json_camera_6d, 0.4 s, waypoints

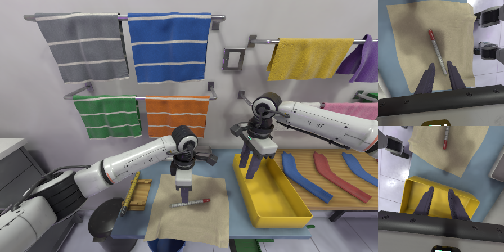R 211 163 523, 0 85 53, -17 -52 84, 40. L -13 256 530, 0 85 53, -3 53 -85, 34. Base. Head 0 32. Camera 571, 0 -85 -53
{"right": {"position": [0.211, 0.163, 0.523], "rotation": [-0.986, 0.087, -0.145, -0.169, -0.522, 0.836], "gripper": 0.040}, "left": {"position": [-0.013, 0.256, 0.530], "rotation": [1.000, 0.015, -0.020, -0.025, 0.526, -0.850], "gripper": 0.034}, "base": [0.000, 0.000, 0.000], "head": [-0.001, 0.557]}

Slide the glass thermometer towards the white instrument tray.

{"right": {"position": [0.214, 0.151, 0.540], "rotation": [-1.000, -0.002, 0.006, 0.006, -0.528, 0.849], "gripper": 0.040}, "left": {"position": [0.004, 0.253, 0.544], "rotation": [0.982, -0.102, 0.158, 0.188, 0.524, -0.831], "gripper": 0.034}, "base": [0.000, 0.000, 0.000], "head": [-0.001, 0.557]}
